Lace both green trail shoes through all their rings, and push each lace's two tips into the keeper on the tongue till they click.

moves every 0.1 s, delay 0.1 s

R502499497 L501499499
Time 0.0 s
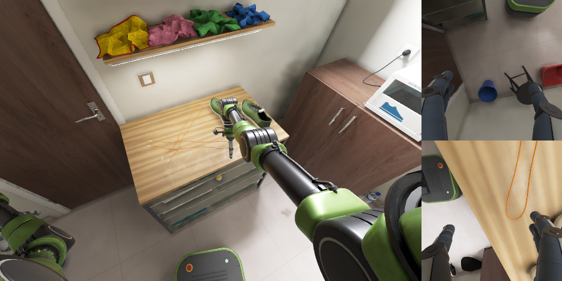C553 R524698391500600500486500599126t500425646i512574647m488574647e537611329 L315695282500600500514500401126t500575645i512426647m488426647e390635261

hold
hold
R501498498
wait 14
R502499498501499501500t500501500i500499500m500499500 L502499500t500499500i500501500m500501500
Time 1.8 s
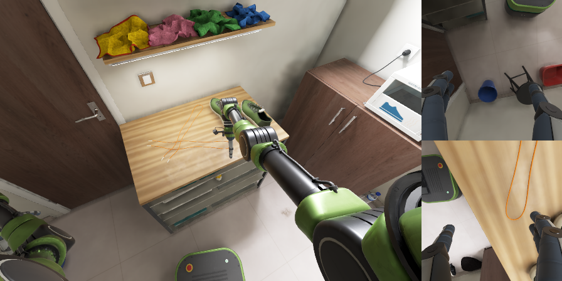C553 R524698391500600500486500599126t500425646i512574647m488574647e537610329 L315695282500600500514500401126t500575645i512426647m488426647e390635261

R502500502504497502500t500509500i500491500m500491500 L506502507503498502500t500491500i500509500m500509500
R503502507507493504500t500512500i500488500m500488500 L511506516507496503500t500488500i500512500m500512500
R505503512512487506500t500511499i500489499m500489499 L520512527512494504500t500489500i500511500m500511500
R507504517515482507500t500510499i500490499m500490499 L528515537516491505500t500489500i500511500m500511500
R510504516518477507500t500511500i500489500m500489500 L537517546520488505500t500489500i500511500m500511500
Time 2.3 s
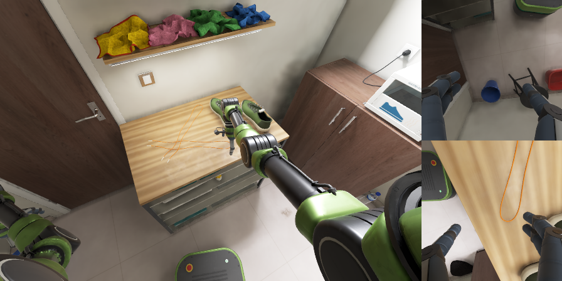C553 R525699395495600508477491597105t500438646i512560647m488560647e539616326 L319698288497600508519508402106t500562646i512439647m488439647e393637260

R512502513520472506500t500512500i500488500m500488500 L544515552522485504500t500489500i500511500m500511500
R515502504520469505500t500512500i500488499m500488499 L550512553524483502500t500489500i500511500m500511500
R518501495519467502500t500512495i500488494m500488494 L555508552524482500500t500489497i500511496m500511496
R521501484517466499500t500512490i500487489m500487489 L560504548524482497500t500489492i500511491m500511491
R524501475515465496500t500513485i500487486m500487486 L564500544523482494500t500488486i500513485m500513485
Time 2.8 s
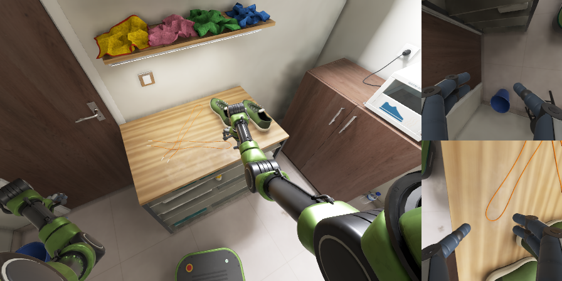C553 R529700399480594529443465574067t500457643i512541643m488541643e543632312 L336703309488593536538538416070t500545644i512457645m488457645e407646257

R527502465511464494500t500512489i500489490m500489490 L568495539522482491500t500488487i500512488m500512488
R530503457508464491500t500511494i500490495m500490495 L570491534521482488500t500489491i500511492m500511492
R531505451505466489500t500510498i500491498m500491498 L572487528519482485500t500489496i500510497m500510497
R532506448503468488500t500511499i500487499m500487499 L573484523517483483500t500491499i500512499m500512499
R531507446500471487500t500503498i500498499m500498499 L575481518515485481500t500488500i500512500m500512500
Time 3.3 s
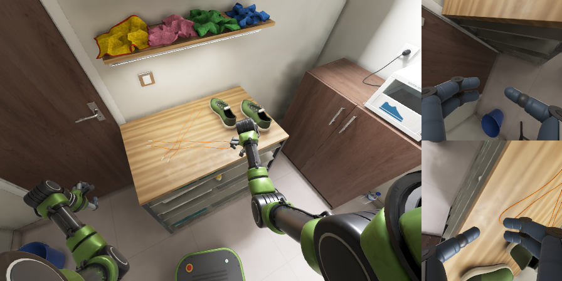C553 R540701384475592530412465533032t500475630i512524631m488524631e548647290 L363700325487581557563551442034t500527630i512475630m488475630e424653249

R531507445498473486500t500510495i500493497m500493497 L575478513514486480500t500494498i500503499m500503499
R531507445496475486500t500505500i500495500m500495500 L575475507512488478500t500497500i500502500m500502500
R531507445494476486500t500503502i500496501m500496501 L574473503510489477500t500497498i500502499m500502499
R530507446492478486500t500499502i500500501m500500501 L573472498508491476500t500490495i500508497m500508497
R529506446491479486500t500508496i500494498m500494498 L572471494506492476500t500499500i500501500m500501500
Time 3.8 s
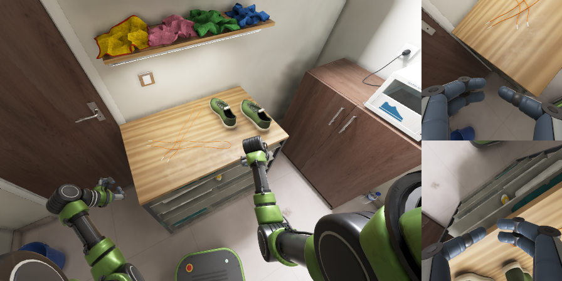C553 R552704362483597517401483499016t500483629i512516630m488516630e551654268 L393691330497573569585538464017t500517628i512483630m488483630e439656239

R527505449491481487500t500501500i500499500m500499500 L567471491504494477500t500494497i500505498m500505498
R525504453491483488500t500505498i500496499m500496499 L560472489503495478500t500503503i500498502m500498502
R521503461492487491500t500497502i500501501m500501501 L549475489502497482500t500498500i500502500m500502500
R516502470494490493500 L537481490501499486500t500503503i500498502m500498502
R510501482496494495500 L523488493501500491500
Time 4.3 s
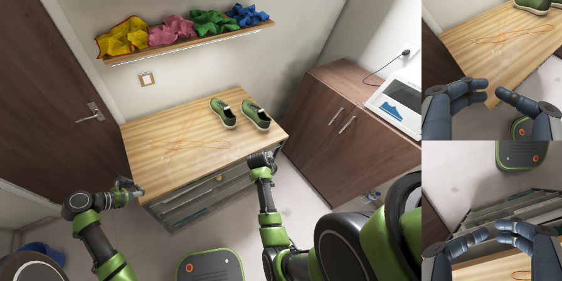C553 R563706343497600503403498476010t500486628i512513630m488513630e552656252 L418680327512568572595512473009t500513628i512487629m488487629e449655228

Rt500499501 L511494496
hold
R500500498
hold
hold
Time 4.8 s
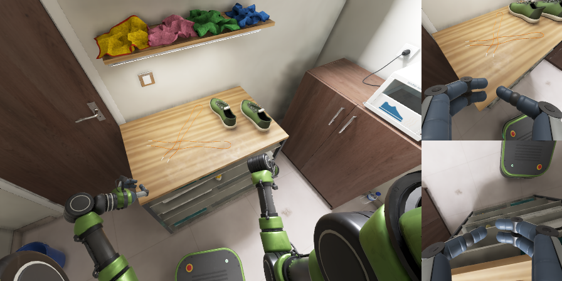C553 R564707340500600500404500472013t500484630i512514630m488514630e552656249 L423678326516567572596507473013t500515629i512485631m488485631e451655225

hold
hold
R501499498 L500499498
hold
hold
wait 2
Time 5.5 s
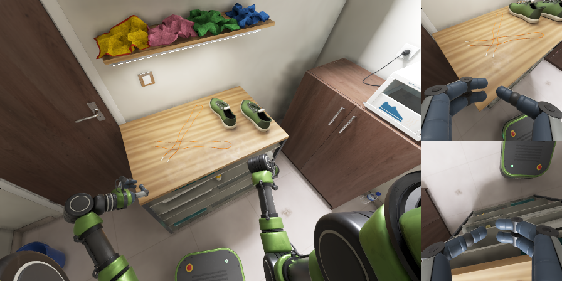C553 R565707339500600500404500472013t500484630i512514630m488514630e552656248 L423678325516567572596507473013t500515629i512485631m488485631e451655225

B506497505
B516493513
B528489523
B539485531
B548482538
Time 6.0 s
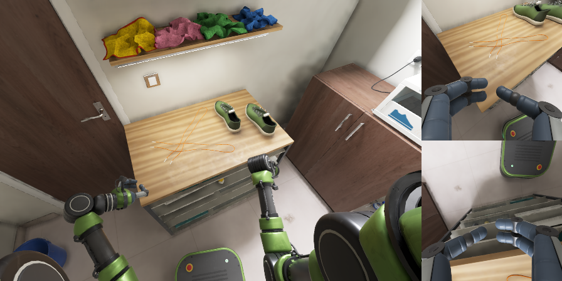C553 R565706341500600501404501472013t500484630i512514630m488514630e552656248 L423678327516567573596507473013t500515629i512485631m488485631e451655226

B553480542
B556479544
B556479545
B554480544
B549482540
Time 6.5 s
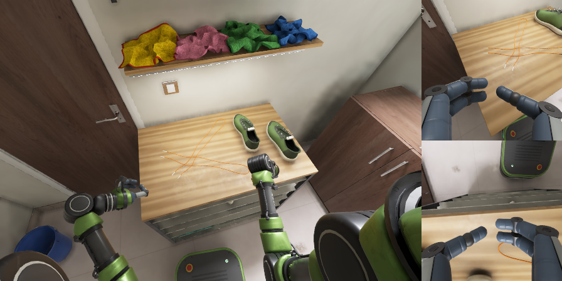C553 R564707339500600500404500472013t500484630i512514630m488514630e551656244 L422678325516567572596507473013t500515629i512485631m488485631e450655222

B542484534
B533487527
B522491519
B511495509
hold
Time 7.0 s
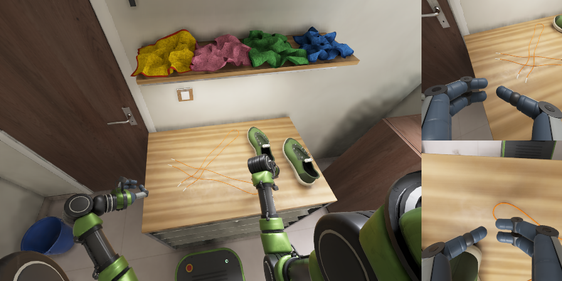C554 R564707338500600500404500472013t500484630i512514630m488514630e552656245 L422678324516567572596507473013t500515629i512485631m488485631e451655222

hold
hold
hold
hold
hold
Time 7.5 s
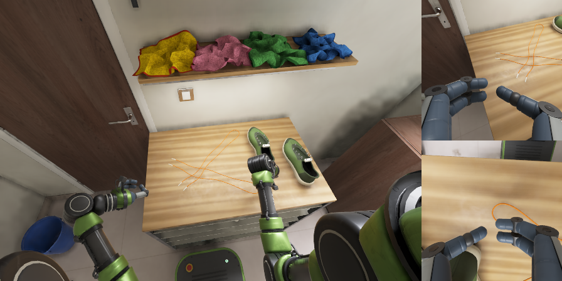C553 R565707340500600501404500472013t500484630i512514630m488514630e552656249 L423678326516567572596507473013t500515629i512485631m488485631e452655226

hold
hold
hold
hold
hold
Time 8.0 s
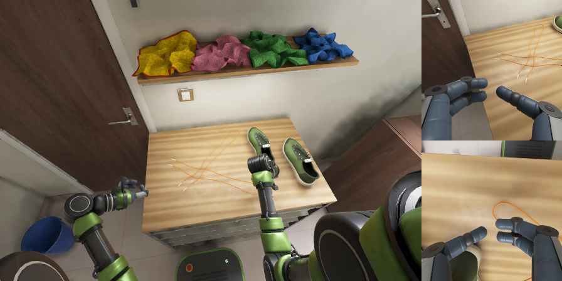C553 R565707339500600500404500472013t500484630i512514630m488514630e552656248 L423678325516567572596507473013t500515629i512485631m488485631e451655225

hold
R500508496500497500500t500502500i500499500m500499500
R500516492500493500500t500502499
R499525488500489500500t500505497i500496498m500496498
R499529487500487500500t500502499i500499500m500499500
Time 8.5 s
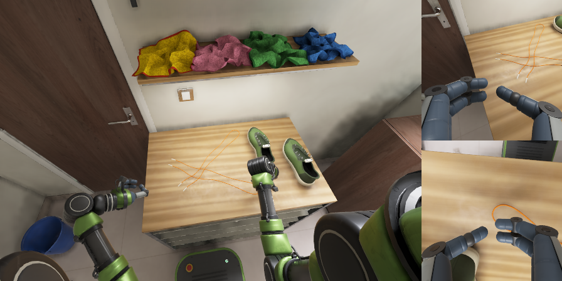C553 R565710338500600500405500468011t500486629i512513630m488513630e552656247 L423678325516567572596507473013t500515629i512485631m488485631e451655225

R499531487500487500500t500504498i500497499m500497499
R499530489500488500500t500500501i500500501m500500501
R500524492t500503499i500497499m500497499
R500518495t500498502i500501501m500501501
R500514497
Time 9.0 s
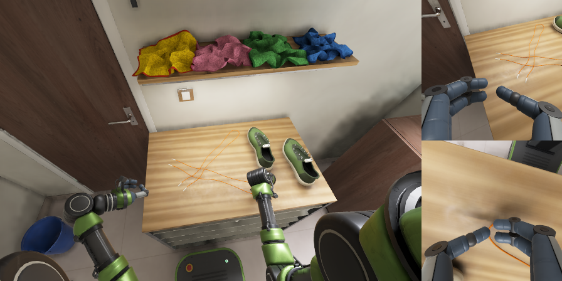C553 R564721334500600500411500454004t500489628i512510629m488510629e553655241 L423678325516567572596507473013t500515629i512485631m488485631e451655225

R500511498500499500500
R500507499
R500504499
hold
hold
R500502499
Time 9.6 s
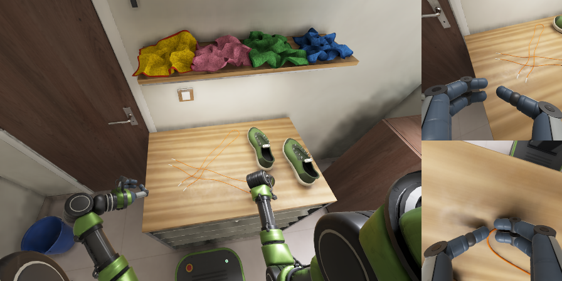C553 R564725334501600500412500453007t500488629i512512630m488512630e553655241 L423678326516567572596507473013t500515629i512485631m488485631e451655225

R500503499t500499501
hold
hold
R499503499500500501500t500498502
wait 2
Rt500497503
Rt500503502i500495500m500495500
Rt500503501
Rt500504501i500495500m500495500
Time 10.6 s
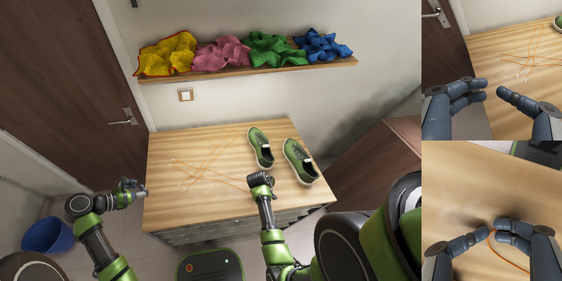C553 R564725335500600500412500453004t500489629i512510631m488510631e553655241 L423678326516567572596507473013t500515629i512485631m488485631e451655225

Rt500504501i500495500m500495500
hold
Rt500501500i500499499m500498499
R500502498t500504498i500496498m500496498
Rt500508495i500493496m500493496
Rt500508495i500492496m500493496
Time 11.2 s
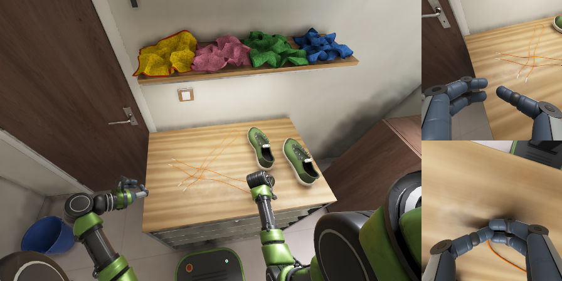C553 R564725334500600500412500453000t500494627i512504630m488504630e553655241 L423678326516567572596507473013t500515629i512485631m488485631e451655225

hold
Rt500507496m500493497
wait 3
R502499498
R505494497501500500500
R516491495503498500500i500494497
R531490492506496500500m500493496
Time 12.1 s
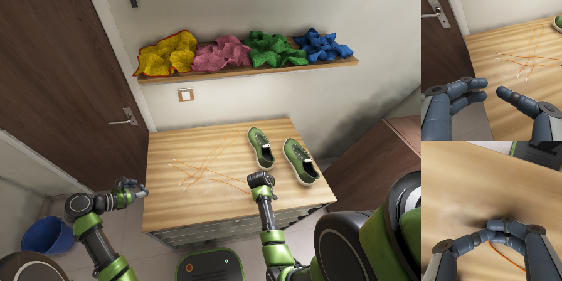C553 R565725334500600501412500452000t500496627i512502629m488503630e552655240 L423678325516567572596507473013t500515629i512485631m488485631e451655225

R546491488508494501500
R555492486509493501500t500508495
R560493487510495501500
R562494489509498500500
R563495492508503500500
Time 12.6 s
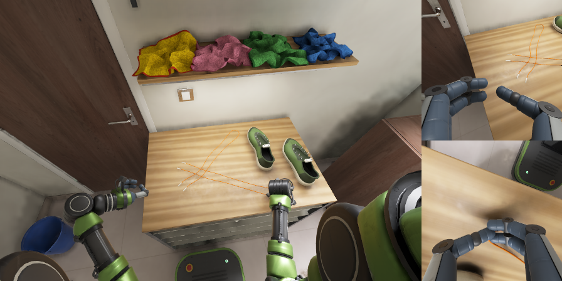C553 R584721330497599511416504446000t500496627i512502629m488503630e547654233 L423678326516567572596507473013t500515629i512485631m488485631e451655225

R564497495506508501500
R564498498504513502500
R564499501502516502500
R563500502501519503500
R563500503501520503500
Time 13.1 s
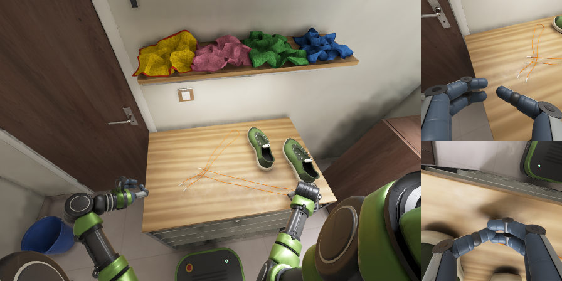C553 R610721329497598518409505459000t500496627i512502629m488503630e545655241 L423678325516567572596507473013t500515629i512485631m488485631e451655225

R563500503500520503500
R564499504500520503500
R560500503500519503500
R554502503500517503500
R543504502499512502500
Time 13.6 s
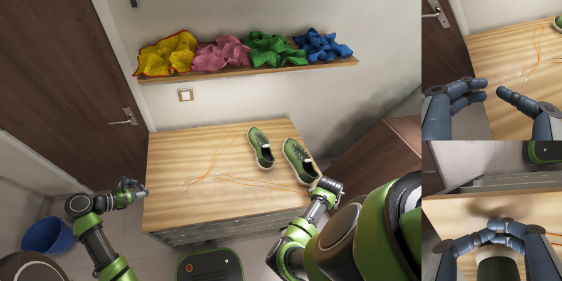C553 R635721331497598520401500485000t500496627i512502629m488503630e556656256 L422678325516567572596507473013t500515629i512485631m488485631e451655225

R531506502497507500500
R519506501
R509504500498501499500
R503501500
hold
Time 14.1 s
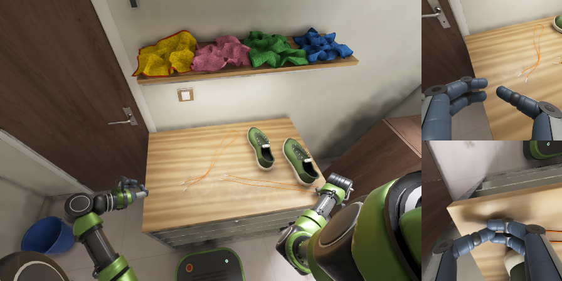C553 R645724331497598518400498493000t500496627i512502629m488503630e565654263 L422678325516567572596507473013t500515629i512485631m488485631e451655225

hold
R499499499
hold
hold
hold
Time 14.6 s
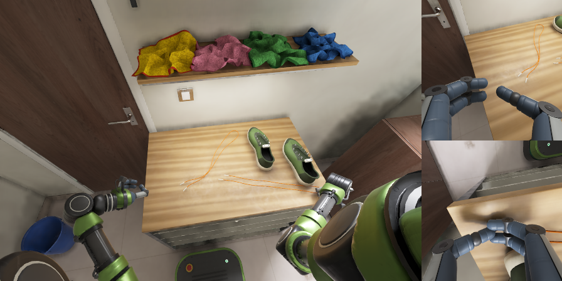C553 R645724332498598517400499493000t500496627i512502629m488503630e566654264 L422678325516567572596507473013t500515629i512485631m488485631e451655225

R499499499
hold
hold
Rt500506496i500495497m500494497 L492497493502499503500
Rt500499499i500502499m500501499 L483494487503497506500
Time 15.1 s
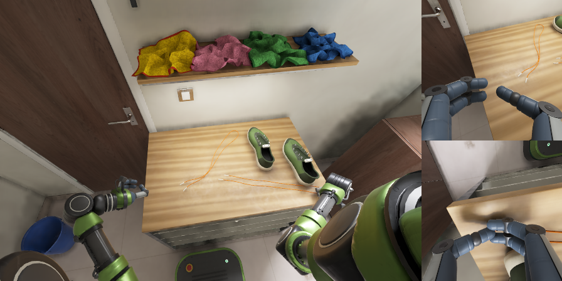C553 R645723332498598517400499493000t500496627i512502629m488503630e566654263 L422678325516567572596507473013t500515629i512485631m488485631e451655225

Rt500491502i500510501m500509501 L476492482505496508500
R499498499t500488502i500512501m500512501 L472491479506495510500
R499492498 L471490479506495510500
R499485497t500495501 L470490478506495511500
R499475496 L469490479506495511500
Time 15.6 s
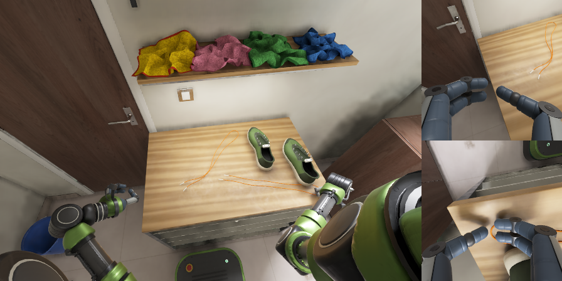C553 R645722331498598517400499493011t500485629i512513630m488513631e565654263 L412674319504563578596520479013t500515629i512485631m488485631e456654223

R497466495 L469490478506494511500
R491451494 L469491478506494511500
R485437494 L470491478507494511500
R478427495500498500500 L469490478507495511500
R470424497499496500500 L469491478506495511500
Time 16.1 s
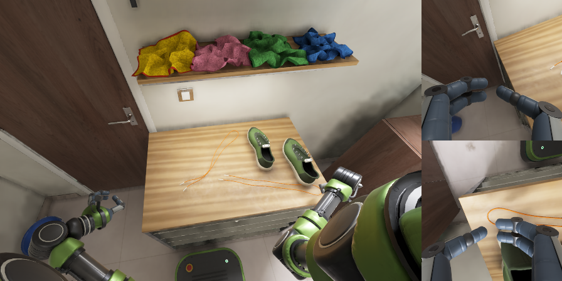C553 R642705330498598518400499494013t500484629i512514631m488515631e562655261 L400670310488555583593536489013t500515629i512485631m488485631e461653224

R459427505498491499500 L469491479506495510500
R448432513498486498500 L470491479507494510500
R437442523497480497500 L470490479507494510500
R430450530497475496500 L469490479507495511500
R425457535496472496500 L469490479507495511500
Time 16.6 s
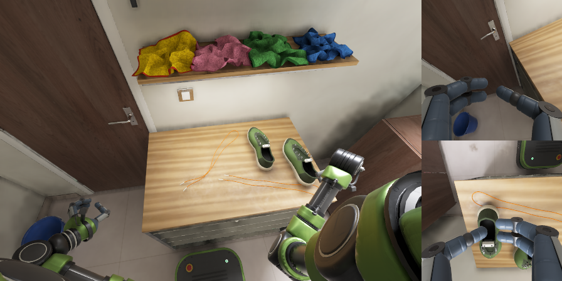C553 R623677335499599515403502477013t500484629i512514631m488515631e558655259 L387666302475544586587549500013t500515629i512485631m488485631e465653227

R422460537496470497500 L469491479507495511500
R420462539496469497500 L471492479506495510500
R420463540497469497500 L474492481506495509500
R419464540497469498500 L482494487
R419463540496469498500 L490497492
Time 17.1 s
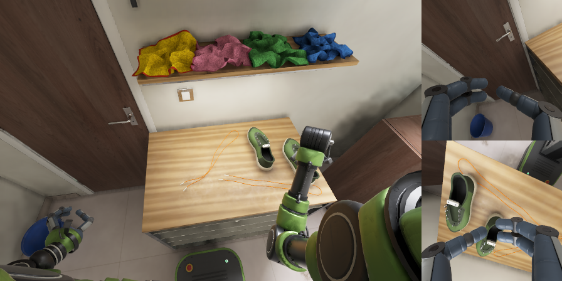C553 R593662350500600509420505440013t500484629i512514631m488515631e557655265 L375663295464532588579561510013t500515629i512485631m488485631e464653232

R419463540496468498500
R420463540496468499500
R423464538496470499500
R428467535496472500500
R440472529497477500500
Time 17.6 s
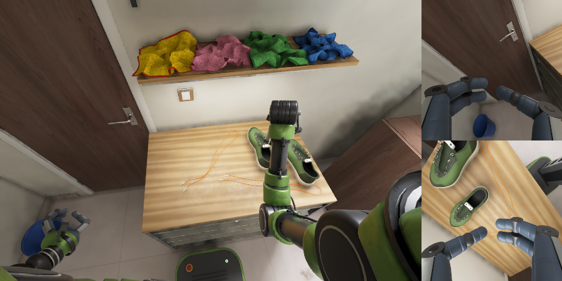C553 R561647366500600502453502412013t500484629i512514631m488515631e553650283 L374662293463530588578562512013t500516629i512485631m488485631e464654233

R454478522498482500500
R472486513499489500500
hold
hold
hold
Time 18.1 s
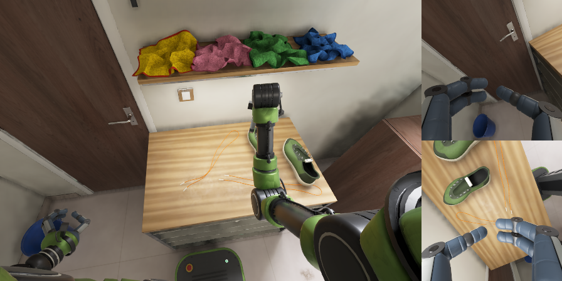C553 R546641373501600500471500404013t500484629i512514631m488515631e548645295 L374662293463530588578562512013t500516629i512485631m488485631e464654232

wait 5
R501499499
hold
hold
R501501499 L500500499
R501504499e500505500 L500504499e500504500
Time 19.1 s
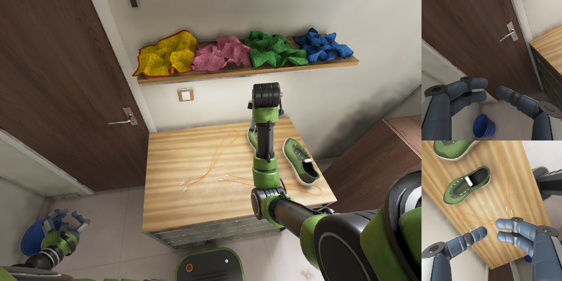C553 R546641373500600500471500404013t500484629i512514631m488515631e547645295 L374662293463530588578562512013t500516629i512485631m488485631e464654233

R500509498e500510500 L500509499e500510500
R500515498e500516500 L501515499e500517500
R500521499e500522500 L501521499e501522500
R500527499e500526499 L501527499e501525500
R500532499e501529497 L500532499e502527500
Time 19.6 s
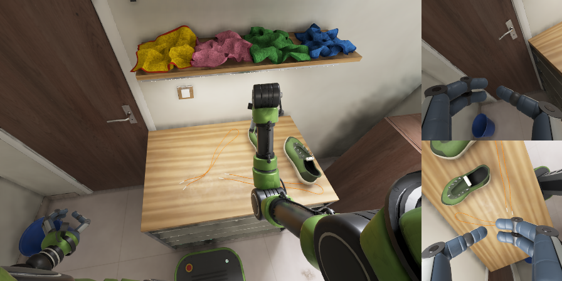C553 R546641373500600500471500404013t500484629i512514631m488515631e548644295 L374663293463530588578562512013t500516629i512485631m488485631e464652233

R501533499e501529497 L500532499e501527500
R501530499e501529498 L500530499e501527500
R501528499e500528499 L500528499e501527500
R500526498e500527500 L500526499e500527500
R500526498e500527500 L500527499e500527500
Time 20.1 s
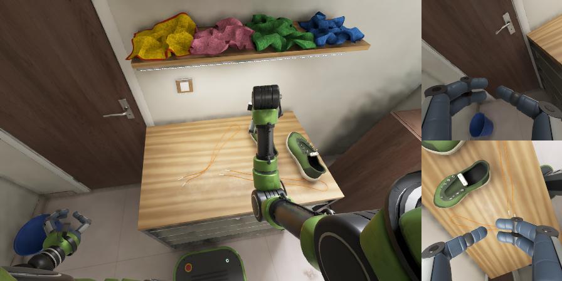C553 R547643373500600500471500404013t500484629i512514631m488515631e548644294 L374664293463530588578562512013t500516629i512485631m488485631e465652232

R500525499e500527501 L500526499e500527500
R500525499e500527501 L500525499e500527500
R500526499e500527501 L500526499e500527500
R500526499e500527501 L500526499e500527500
R500526499e500527501 L500526499e500527500
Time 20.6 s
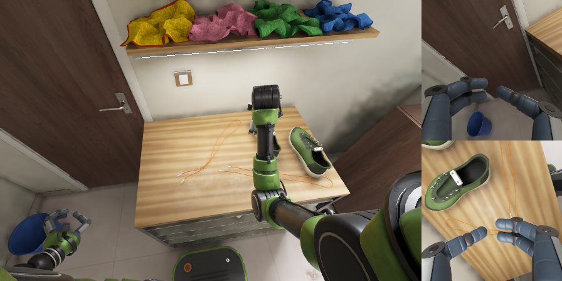C553 R546642373500600500471500404013t500484629i512514631m488515631e548644294 L374664293463530588578562512013t500516629i512485631m488485631e464652232

R500526499e500527500 L500526499e501527500
R501526499e500527500 L501526499e501527500
R501526499e500527500 L501527499e501527500
R501527499e500527500 L501527499e501527500
R500527499e500527500 L500527499e500527500
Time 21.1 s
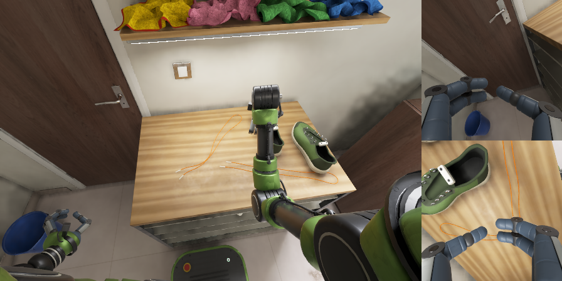C553 R546642373500600500471500404013t500484629i512514631m488515631e548644294 L374664293463530588578562512013t500515629i512485631m488485631e465652232

R500526499e500527500 L500526499e500527500
R500526499e500527500 L500526499e500527500
R500526499e500527501 L500526499e500527500
R500526499e500527501 L500526499e500527500
R500525499e500527501 L500526499e500527500
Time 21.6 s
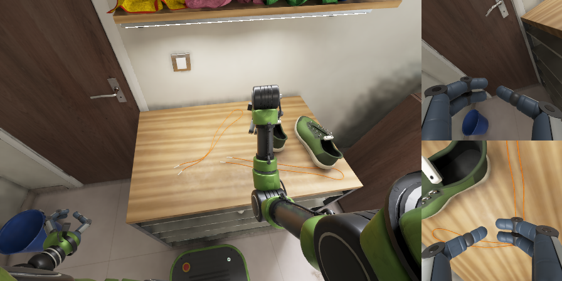C553 R546643373500600500471500404013t500484629i512514631m488515631e548644294 L374664293463530588578562512013t500515629i512485631m488485631e465652232

R500524499e500526501 L500524499e500527500
R500521499e500525503 L500521499e499527500
R500516499e500521504 L500516499e499524500
R501510499e500514503 L500510499e499516500
Re500507502 L500505499e500508500
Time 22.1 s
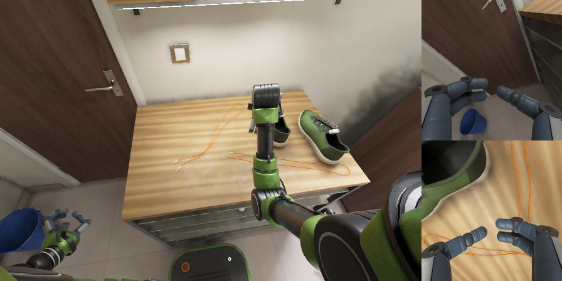C553 R546641373500600500471500404013t500484629i512514631m488515631e548644295 L374663293463530588578562512013t500516629i512485631m488485631e464653233

hold
hold
R500500499
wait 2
R499502509
R497504520500499500500
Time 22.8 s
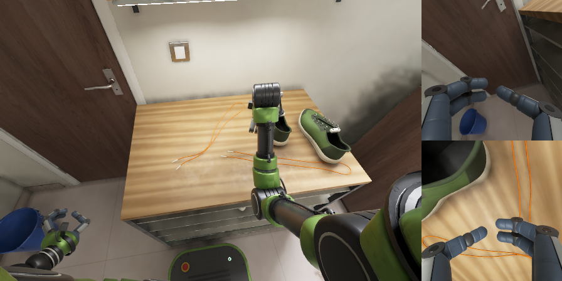C553 R546641374500600500471500404013t500484629i512514631m488515631e548645295 L374662293463530588578562512013t500515629i512485631m488485631e464654233

R495506536
R494508549500498500500
R493509558
R493510563501498501500
R493510564
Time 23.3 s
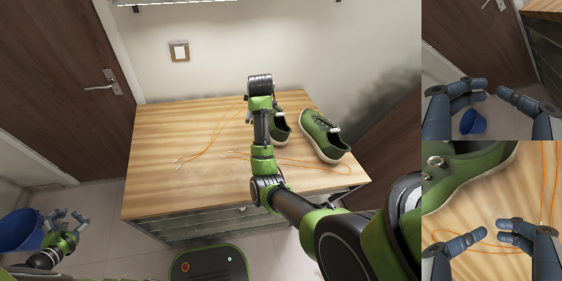C553 R544644391500600499473499404013t500484629i512514631m488515631e547640303 L374662293463530588578562512013t500516629i512485631m488485631e464654233

R492510565
R492510566501498500500
R492510566
R492510564
R493510561502498500500
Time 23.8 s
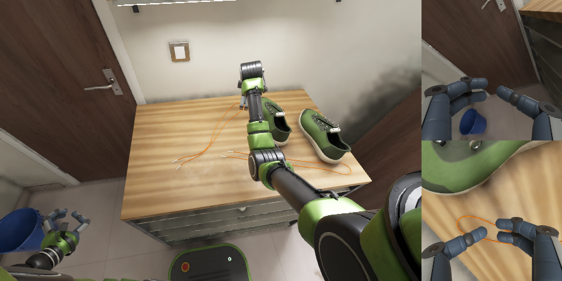C553 R541648418500600498476499403013t500484629i512514631m488515631e545626319 L374662293463530588578562512013t500516629i512485631m488485631e464654232

R494508552
R495506540
R497503525
hold
hold
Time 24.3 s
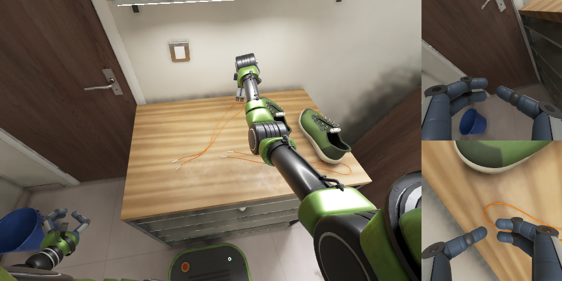C553 R539651435500600499477499403013t500484629i512514631m488515631e544607333 L374662293463530588578562512013t500516629i512485631m488485631e464654232

hold
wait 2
R506507498t500501499i500499499m500499499
R513515497t500505497i500496498m500496498
R519524497t500502499i500499499m500498499
R522527497t500505498i500496499m500496499
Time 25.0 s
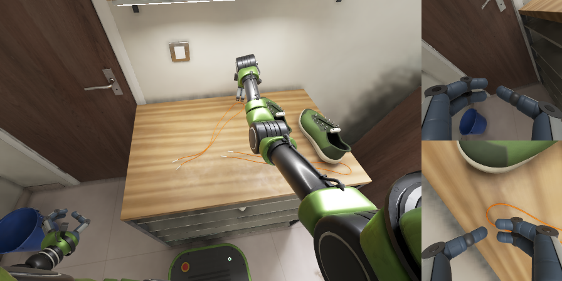C553 R540653436500600500477500403010t500486628i512513630m488514630e544607333 L374662293463530588578562512013t500516629i512485631m488485631e464654232

R517524497t500500502i500500501m500500501
R510520498t500501500i500499500m500499500
R505516498t500498502i500501501m500501501
R502513499
R501508499
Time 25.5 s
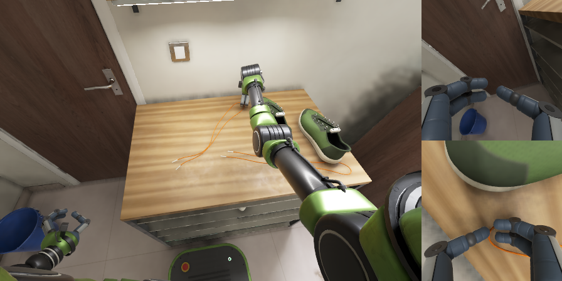C553 R546663435500600500477500403006t500488628i512511630m488511630e547610332 L374662293463530588578562512013t500516629i512485631m488485631e464654232

R500504499
R500503498
hold
hold
Rt500503501i500496500m500495500
hold
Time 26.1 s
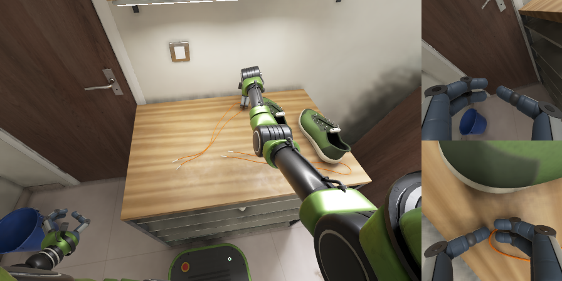C553 R547664436500600501477501403006t500488628i512512630m488512630e547609332 L374662293463530588578562512013t500516629i512485631m488485631e464654233

Rt500503501i500496500m500495500
Rt500503501i500496500m500495500
Rt500503501i500496500
Rt500501500i500499499m500499499
Rt500505497i500495497m500495497
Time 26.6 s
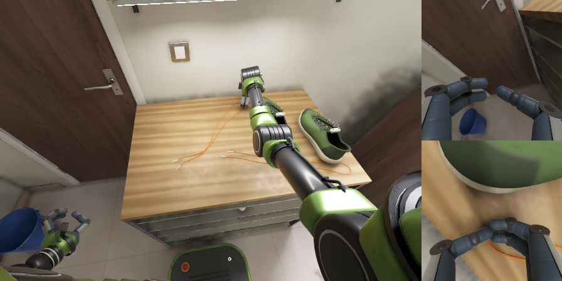C553 R547664436500600501477501403000t500494628i512506630m488505630e547609332 L374662293463530588578562512013t500516629i512485631m488485631e464654233

Rt500509494i500493495m500492495
Ri500493496
hold
Ri500495498
Rt500507496
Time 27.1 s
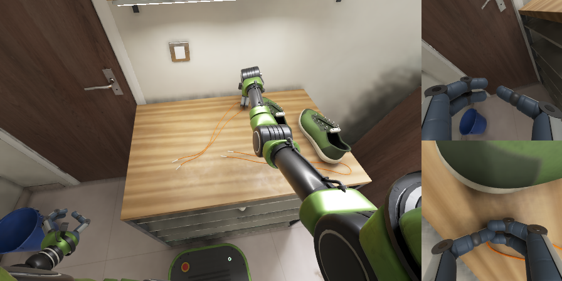C553 R547665436500600500477500403000t500496626i512503628m488503629e547610332 L374662293463530588578562512013t500516629i512485631m488485631e464654232

hold
Rm500493497
Ri500495497
hold
hold
